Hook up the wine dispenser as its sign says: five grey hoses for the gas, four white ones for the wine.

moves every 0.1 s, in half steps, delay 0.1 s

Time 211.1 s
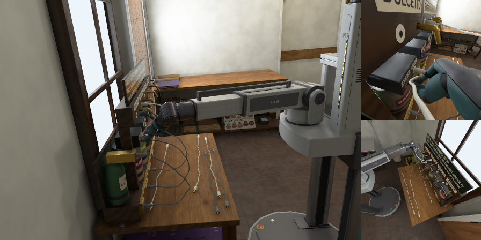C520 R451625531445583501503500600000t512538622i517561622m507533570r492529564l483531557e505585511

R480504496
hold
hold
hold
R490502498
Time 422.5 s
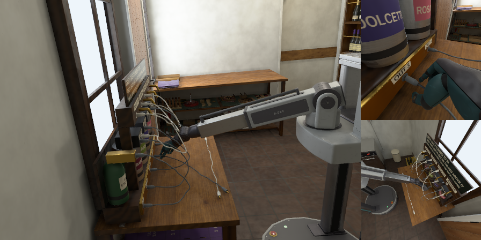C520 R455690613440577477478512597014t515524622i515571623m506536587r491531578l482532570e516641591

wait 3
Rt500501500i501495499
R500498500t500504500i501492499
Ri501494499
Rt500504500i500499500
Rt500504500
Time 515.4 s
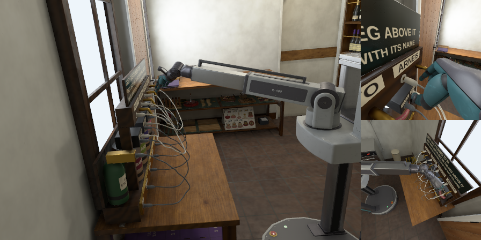C520 R453594654438578508490482598017t515523622i515575623m506536586r492532578l482532570e512565613

hold
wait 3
R502500499
Rt500502500i500495500
Rt500505500i500492499
Rt500505500
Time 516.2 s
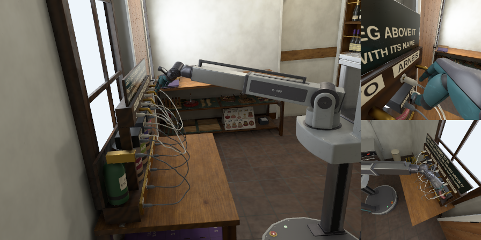C520 R454594654438578508490482598015t515523622i515571623m506536587r492532578l482532570e512565612

Rt500505500i500495500
Rt500505500i500499500
Rt500505500
Rt500505500i500498500
Rt500505500i501496499
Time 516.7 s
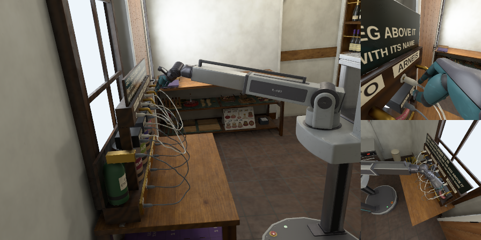C520 R454594654439578508490482598004t515531622i515564622m506536587r492532578l482532570e512565612

Rt500505500i501495499
Rt500504500
Rt500505500i499508501
Rt500505500
Rt500505500
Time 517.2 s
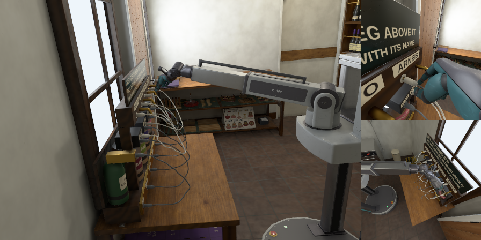C520 R454594654439578508490482598000t515538622i516561622m506536587r492532578l482532570e512565612

Rt499505499
Rt500506499i500502500
Rt500503498i500499500m500499499
Rt500505498i501496500m500498496r500499497l501500498
Rt499503499i500499500m500499500r500499500l500500501
Rt499503500i500496500
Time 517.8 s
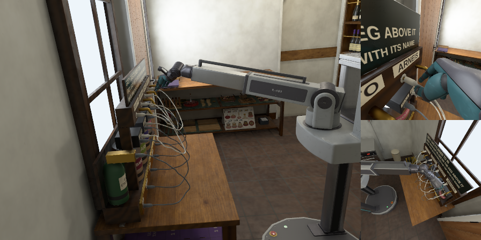C520 R454594654439578508490482598000t516541622i515568623m506537587r492532578l482532570e512565612

Rt499503500i500496499m500500501r500500501
Rt499504499i500495499
Rt499506499
Ri500502500
hold
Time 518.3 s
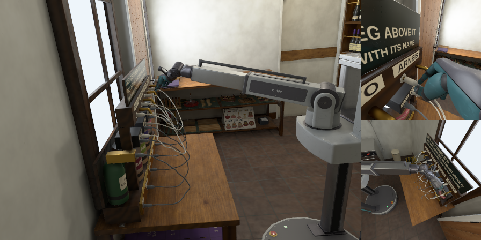C520 R454594654439578508490482598000t516541623i516562622m506537587r492531578l482532571e512565612

Rt499506499
Ri499502501
Ri499502501
Rt501514493i501494499m500498498r500500498l501500499
Rt502528486i503479494m500498496r500499496l502500497
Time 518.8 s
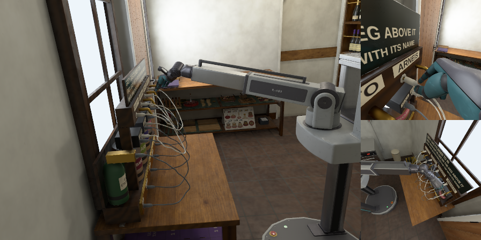C520 R454594654438578508490482598000t516542624i515566623m506538588r492531578l482532571e512565612

Rt504536478i505470488l502499496
Rt503530483i504476492m501498496r500499496l502499496
Rt503528484i504478492m501498496r500499496l502499496
Rt502529483i503476491m501498496r500499496l501499496
Rt502532480i502473489m500498496r500499496l501499496
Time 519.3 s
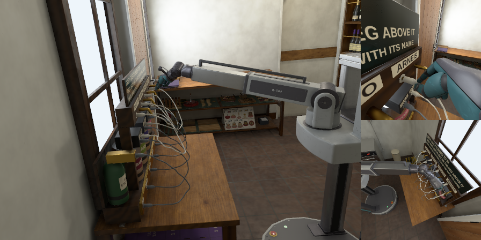C520 R454594654439578508491482598000t519546622i519562622m506537585r492530573l483530565e513565613

Rt502531481i503474490m500498496r500499496l501499496
Rm500498496r500499496l501500497
Rt504532480i505473489r500499496
Rm501498496r500499496l500501499
Rr500499496l500501499
Rl500501499
Rm500499496r500500497l500501498
hold
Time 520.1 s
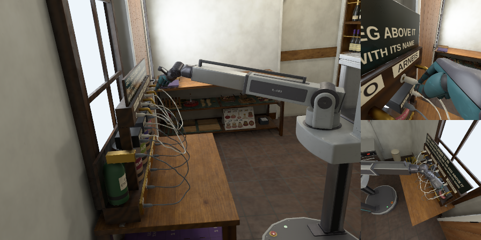C520 R454594654438578508490482598000t517547622i516562622m506537582r492528565l483531557e513565612

R495500497
R490498495m501499496r499501498
R485498495
R478500493500498500500m501499496
R472502492
R467504492t504530482i505474491m500499496
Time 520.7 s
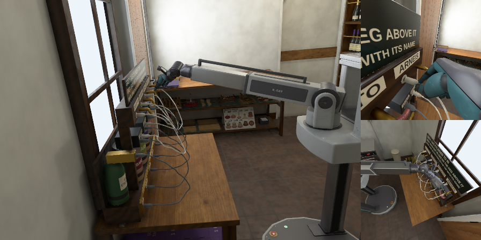C520 R453594654439579508491482598000t516547622i516562622m506537581r492529564l483531556e511565612

R468506494t504531481i505473490l501500501
Rt504529482i505475491
Rt504530482i505473490m501499496
Rt504531480i505472489
R476504494m501499496
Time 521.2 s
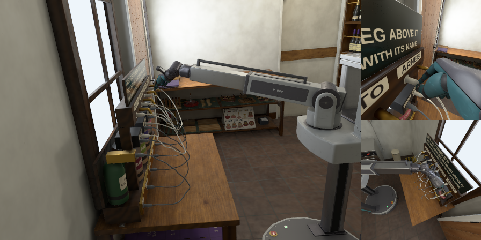C520 R452594653439579509491482598000t515547622i516563622m506538580r492529564l483531556e509565612

R478504496t504530481m500499497
R485502498t503519489i504480494m500499499r500500502l501500503
R492500499500498500500t501495498i501496499m500498503r500499506l501499507
R497496500500500500500t500478500i500507500m500499506r500501509l500501509
R503494500t499475501i499510501l499501511
R507496499t499478501i499510501m500500504r500501504
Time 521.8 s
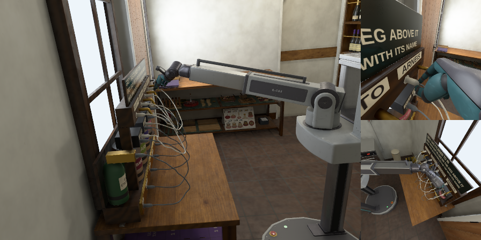C520 R451593653439579508491483598000t516537621i516567622m506536584r492529572l483531563e510564612

R508498501t499491500i499505500r500501503l499501506
R507500502t500498500i500501500m500500501r499501503l500501502
R506500500t500501500i500499500l500501502
R503500500i500499500r499501502
Rr500501501
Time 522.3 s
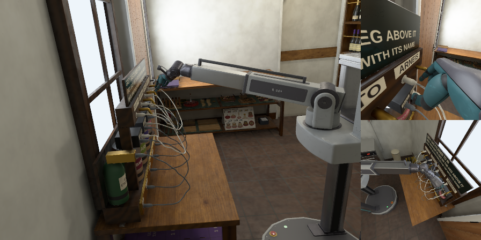C520 R454593654439579508491482598017t515523622i515573623m506537586r491531577l481532570e512564612

hold
hold
R519492497t500498500i500502500l501500500
R543482497t500497500i500503500
R564476500
R579478503
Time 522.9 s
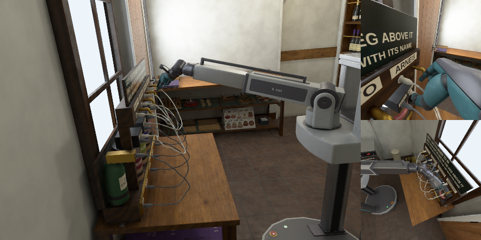C520 R458591654439579508491482598018t515522622i515573623m506537587r491531578l482532571e517562612

R593482506497500500500
R600490511494500500500
R601496515494500500500
R602498517494498500500
R605500517494498500500
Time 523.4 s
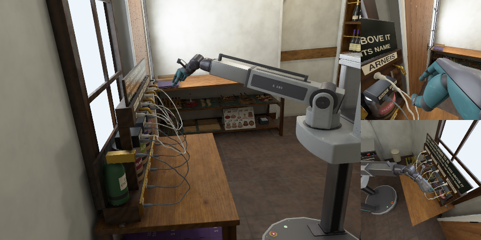C520 R484587656438579506491485598021t515520622i515574623m506537587r491531578l482532570e541559613

R604500516494500500500
R595498515494500500500
R584498514
R569500512497500500500
R546502507
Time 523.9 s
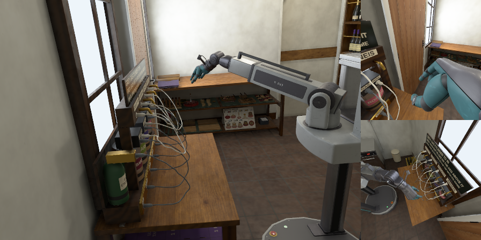C520 R512586660438578502490490599021t515520622i515574623m506537587r491531578l482532570e567558617

R521500503499500498500
R504500502
hold
hold
hold
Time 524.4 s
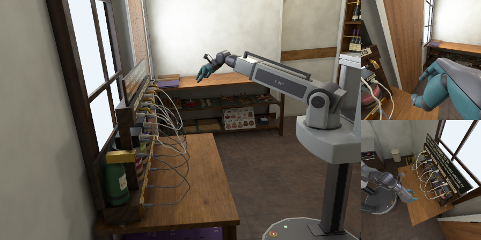C520 R519586662438578501490491599021t515520622i515574623m506537587r491531578l482532570e573558618

hold
hold
R496500498
hold
hold
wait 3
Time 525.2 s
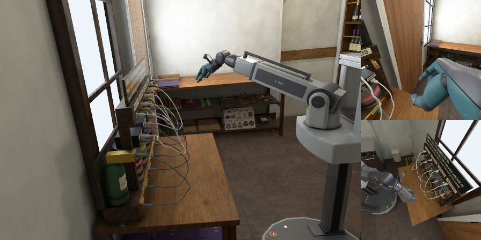C520 R519586661438578501490491599021t515520622i515574623m506537587r491531578l482532570e573558617

hold
hold
hold
hold
hold
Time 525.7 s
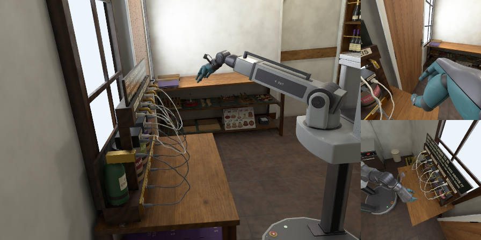C520 R519586662438578501490491599021t515520622i515574623m506537587r491531578l482532570e573558617

done
